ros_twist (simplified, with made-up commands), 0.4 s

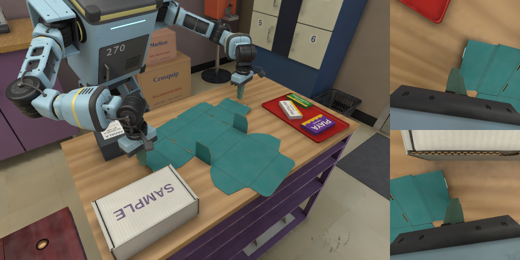R 572 -293 45, 1 1 -100, 0 -100 -1, 0. L 572 281 45, 1 0 -100, 0 -100 0, 0. Base. Camera 1073 -582 624, -53 57 -63, 74 67 0

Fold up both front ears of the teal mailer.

right_twist: {linear: {x: -0.152, y: 0.129, z: 0.013}, angular: {x: 0.00, y: 0.00, z: 0.00}}
right_gripper: {position: 0.000}
left_twist: {linear: {x: -0.155, y: -0.127, z: 0.014}, angular: {x: 0.00, y: 0.00, z: 0.00}}
left_gripper: {position: 0.000}
cmd_vel: {linear: {x: 0.000, y: 0.000}, angular: {z: 0.000}}
